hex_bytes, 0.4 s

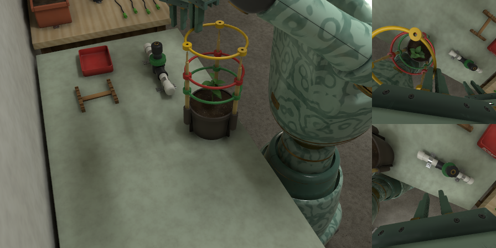R -25 586 1024, 0 100 0, -86 0 51, 24. L 25 481 831, 0 100 0, -62 0 78, 7. Base. Camera 793, 0 71 70, 100 0 0

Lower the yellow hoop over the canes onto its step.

800800800800800800C8A8037FB935800800800FFC800800800
